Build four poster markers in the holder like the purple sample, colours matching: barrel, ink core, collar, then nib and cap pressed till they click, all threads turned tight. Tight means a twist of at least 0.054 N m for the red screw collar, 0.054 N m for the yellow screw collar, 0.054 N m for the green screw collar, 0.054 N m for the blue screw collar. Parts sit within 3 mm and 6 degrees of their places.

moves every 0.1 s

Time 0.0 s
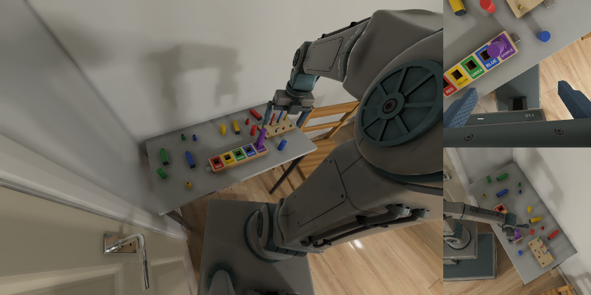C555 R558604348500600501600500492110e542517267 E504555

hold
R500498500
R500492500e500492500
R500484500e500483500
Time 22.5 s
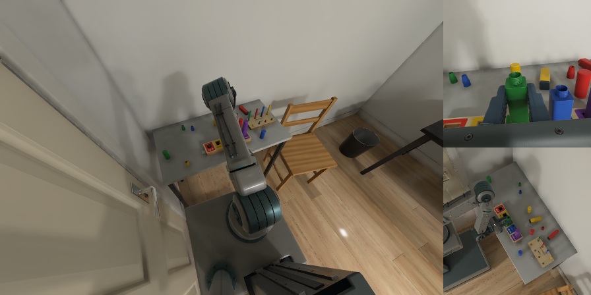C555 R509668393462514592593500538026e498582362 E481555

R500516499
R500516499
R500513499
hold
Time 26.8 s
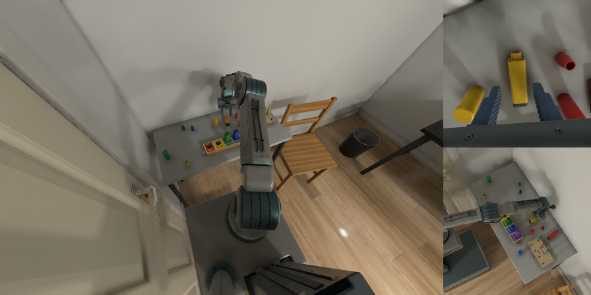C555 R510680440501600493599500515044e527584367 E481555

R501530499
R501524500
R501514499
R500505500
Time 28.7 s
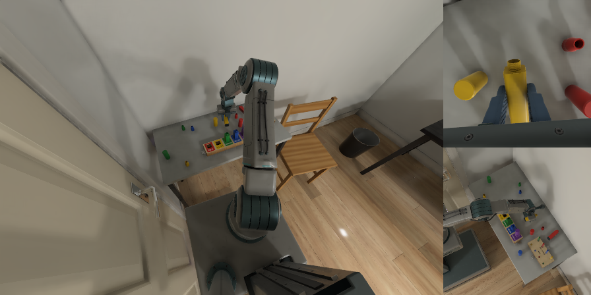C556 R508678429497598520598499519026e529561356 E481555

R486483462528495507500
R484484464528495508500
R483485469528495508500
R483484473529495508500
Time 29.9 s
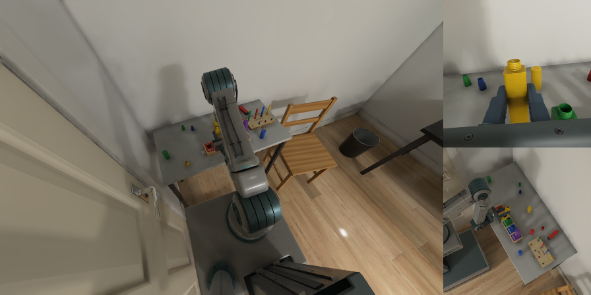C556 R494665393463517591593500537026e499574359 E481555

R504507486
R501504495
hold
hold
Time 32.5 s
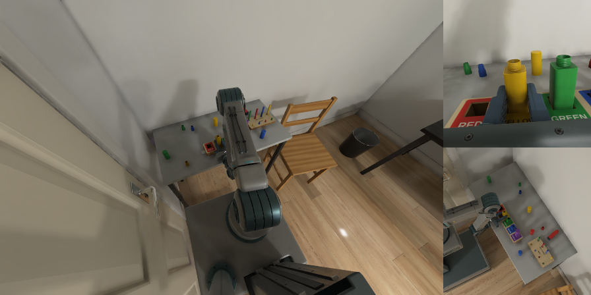C555 R496678388462508592592500538031e509594368 E481555

hold
hold
hold
hold
hold
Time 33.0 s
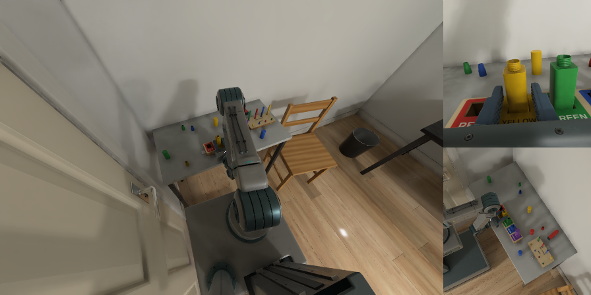C555 R496678388462508592592500538038e509594368 E481555

R500489500498500499500
R499478502495500498500
R498468506489501495500
R496464510483502493506
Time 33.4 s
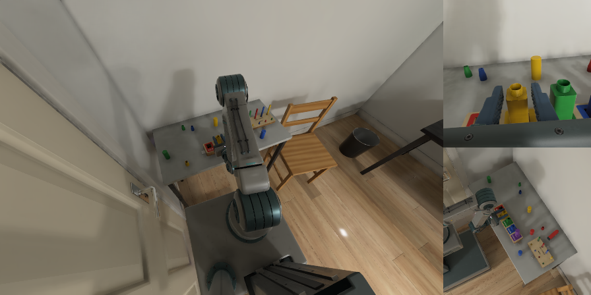C556 R495669389463520591593500537038e510579364 E481555

R500467518479506492500
R507478527477513492500
R516490536477519493500
R523498540477523495500
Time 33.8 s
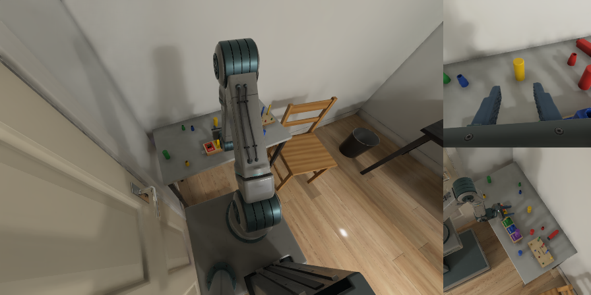C555 R499660401484550585598500518044e510546343 E481555

R530503544477524497500
R535506548477522498500
R537509550478514499500
R538511550479503500500
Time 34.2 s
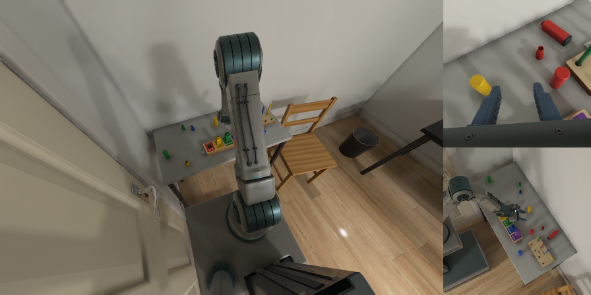C555 R513663421505574567600500493044e511542339 E481555

R539513546480492500500
R538514542481483500500
R536515540482476499500
R535517540482471497500
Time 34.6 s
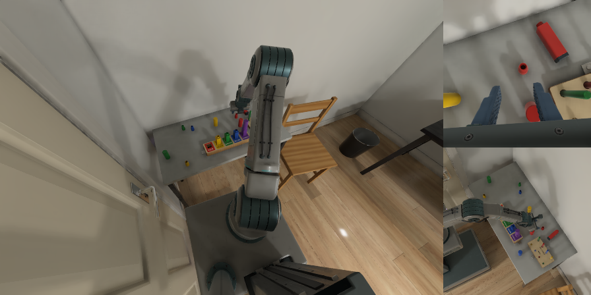C555 R528668439492589544598499519044e534553350 E481555

R533518540483471496500
R527517537486477496500
R522515533489483495500
R518513531491486495500
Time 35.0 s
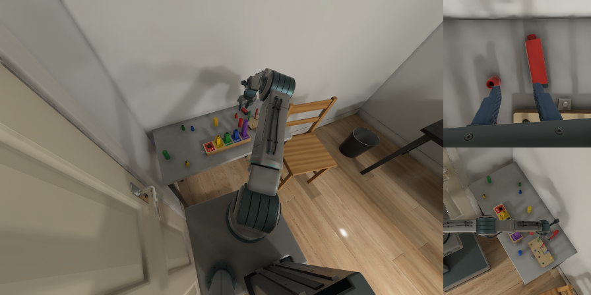C555 R539675454488597522587500549044e547576362 E481555

R515511529493491495500
R511508525494495496500
R506503515
hold
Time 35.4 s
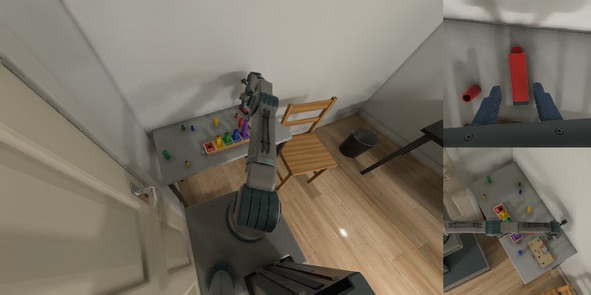C556 R543678462490599514583501555044e543600368 E481555

hold
hold
hold
hold
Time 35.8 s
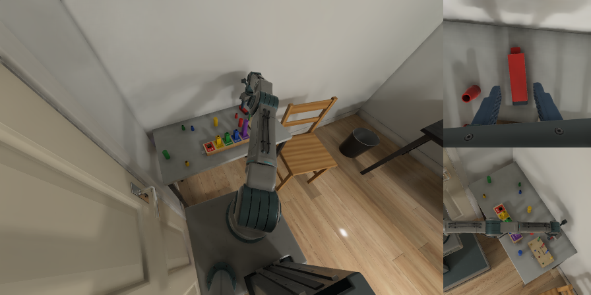C556 R543678462490599514584500555044e543600369 E481555

R500498501
hold
hold
hold
R500507500
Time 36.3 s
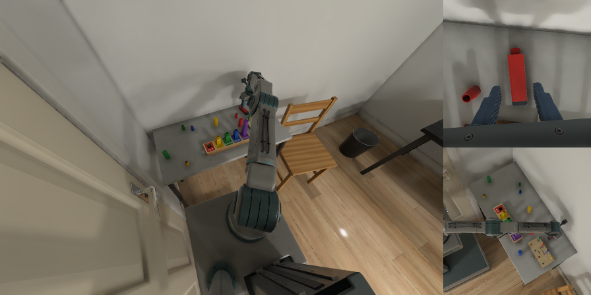C555 R543678462490598514584500555044e543600369 E481555

R501514500
R501523500
R501525500
R500522499
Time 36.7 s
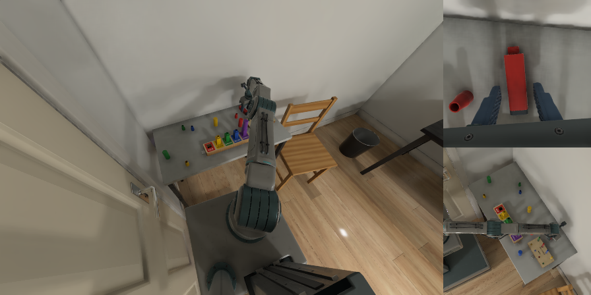C556 R544687462490599514584500555044e543606369 E481555

R500515499
R500508500
hold
hold
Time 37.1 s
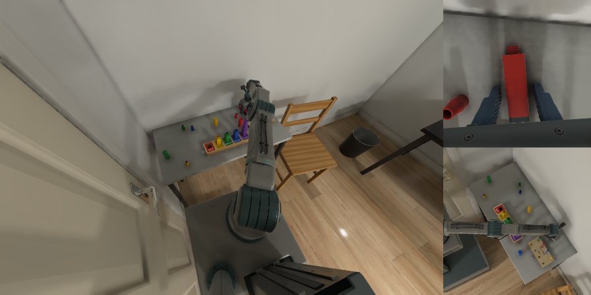C556 R543690462490598514584500555044e542609370 E481555

hold
R500499500500500500477
hold
hold
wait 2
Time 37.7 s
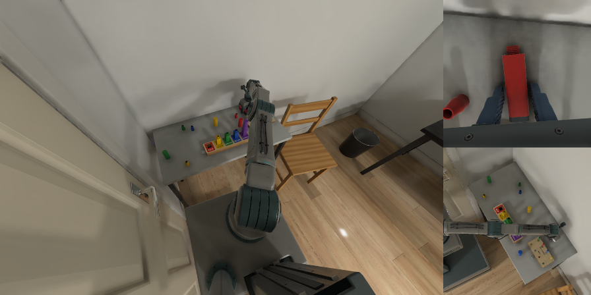C555 R543690462490598514584500555025e542609370 E481555

hold
hold
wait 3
R499490499
R496481497
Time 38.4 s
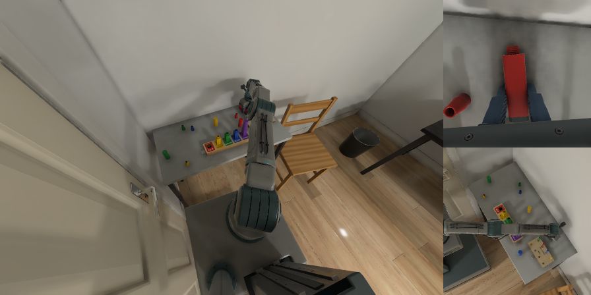C556 R543687462490598514584500555026e543608369 E481555

R489474492
R481476486
R474481480
R470489477
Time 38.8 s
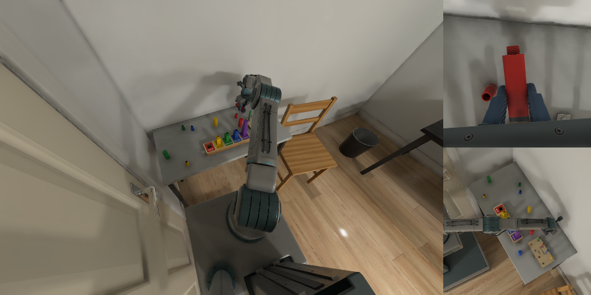C555 R535679456491598515584500555026e542590367 E481555

R468496475
R468500475
R469503475
R469506476
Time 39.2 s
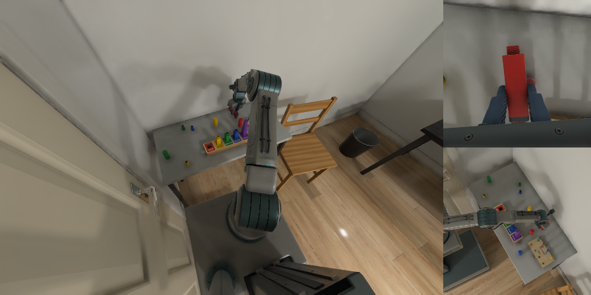C555 R523679447491598515584500555026e537577364 E481555

R471513478
R475519481
R484523487
R492522493
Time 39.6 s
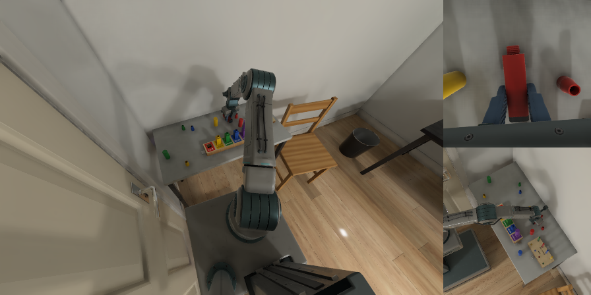C555 R513687439491599514584500555026e532575363 E481555

R498514498
R500505500500499500518
hold
R500499500500500500500
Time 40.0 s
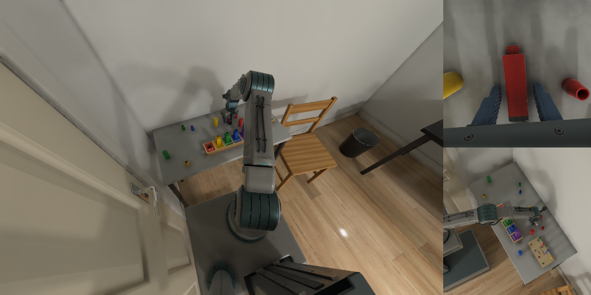C555 R513690439491599514583500555044e532577364 E481555

hold
hold
R500500500
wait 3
R499499502497500498500
R498498504494500496500
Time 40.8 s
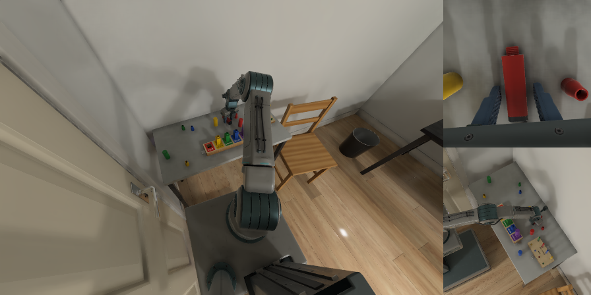C555 R512689439492599512584500555044e531577365 E481555

R496498506490500493500
R496499506488500492500
R495500506489500492500
R497501505492500494500
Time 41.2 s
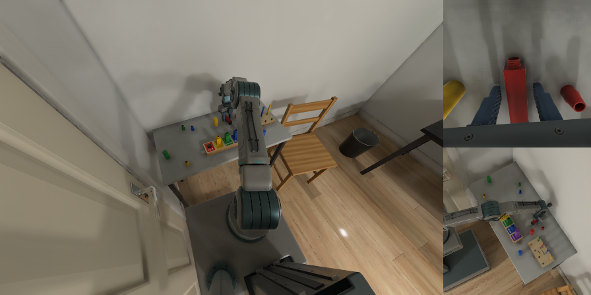C556 R511689441501600498584500555044e523587368 E481555

R499501502496500497500
hold
R500500500
R499500500500500500500
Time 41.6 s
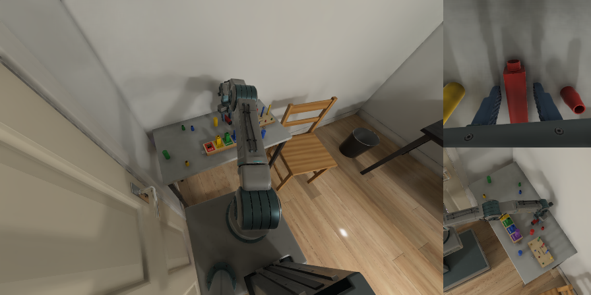C555 R511689442504600494584500555044e521591369 E481555

hold
R500500500
R500501500
R500503500
hold
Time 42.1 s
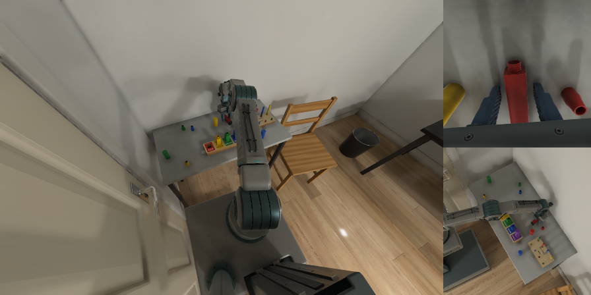C555 R510690442504600494584500555044e521592369 E481555

hold
R500500500500500500477
hold
hold
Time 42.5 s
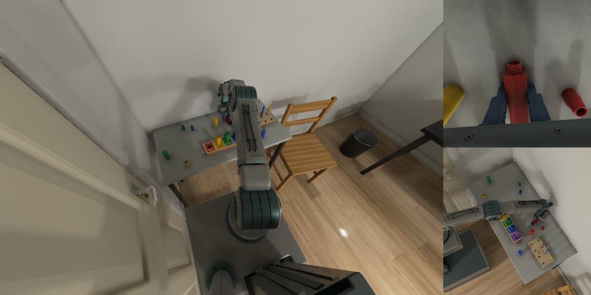C555 R510690442504600494584500555025e521592369 E481555

hold
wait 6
R499490498
R498479496502501501500
R494472487508503505500
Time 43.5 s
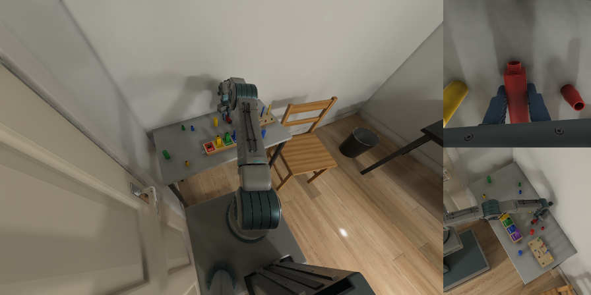C556 R510686441503600495584500555026e521587368 E481555

R490474476512505508500
R487475470515507509500
R482477466519511510500
R479478461522514511500
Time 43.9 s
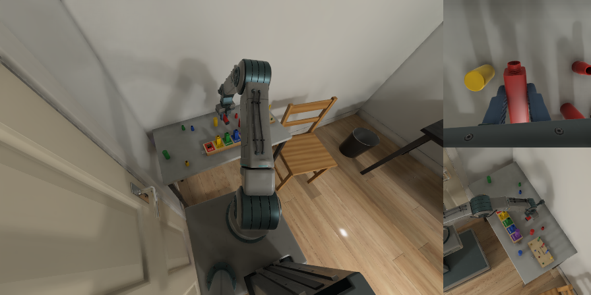C556 R505676430492598517589499545026e525561356 E481555

R477479458524515511500
R476480459526514510500
R473482462528511510500
R473483464529507509500
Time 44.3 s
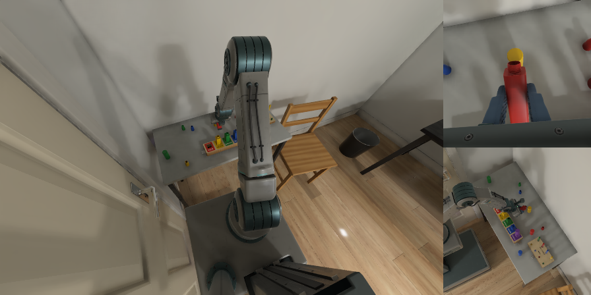C555 R496669416486586549596500528026e515544341 E481555

R475485467529501508500
R476488470530496508500
R477492471530493509500
R480496471529491510500
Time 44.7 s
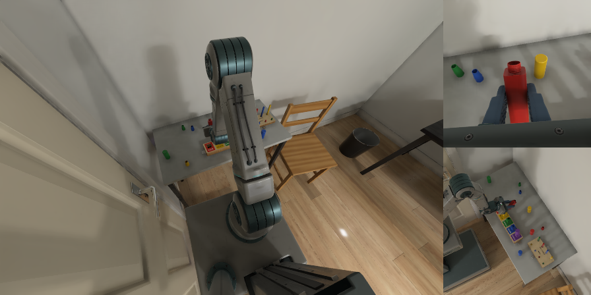C555 R486663402477556580596500528026e505546342 E481555

R486502468528492510500
R492508464527493511500
R499512466522495509500
R504513471516498507500
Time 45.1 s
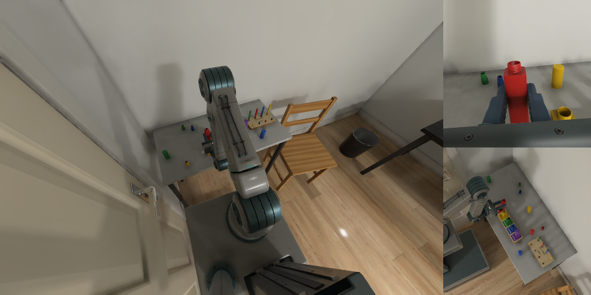C556 R481665387462516591592500538026e497572357 E481555

R505509482509499504500
R502505492
R500501499
hold
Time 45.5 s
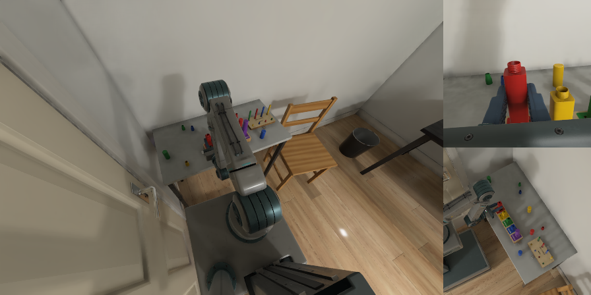C555 R482667382461508592592500539026e495583362 E481555

hold
hold
R500504501500501500500
R501508501
R501510500e509512507
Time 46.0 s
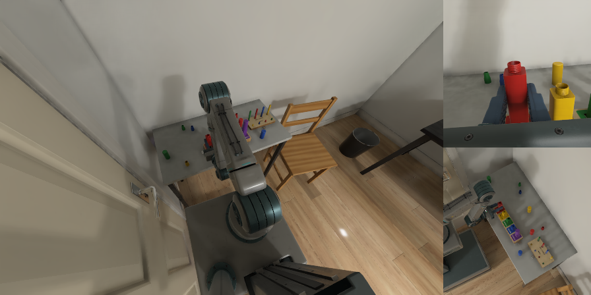C555 R482669383462507592592500538026e495584362 E481555

R500510500e523513511
R500511500e534517514
R500514500500500500500e534519514
R500516500e527521511
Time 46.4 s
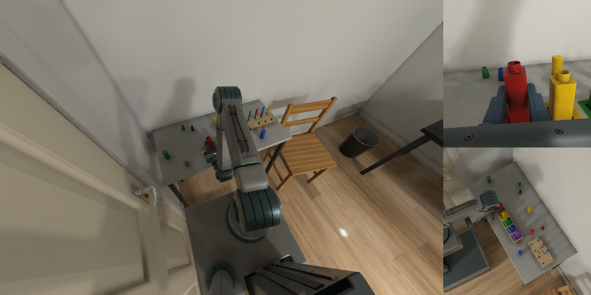C555 R482674383462508592593499538026e507591367 E481555

R500515500e519520507
R500509499e510514503
hold
hold
R500500500
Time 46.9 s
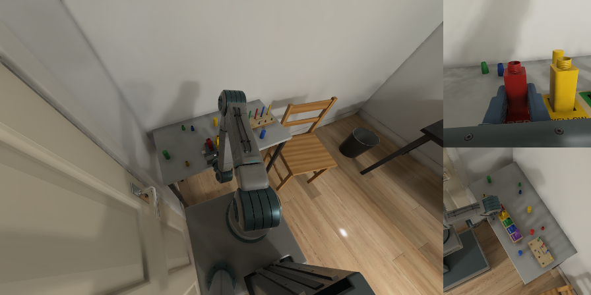C555 R482678383462507592592499538026e512597369 E481555

R500500500500500500512
hold
hold
hold
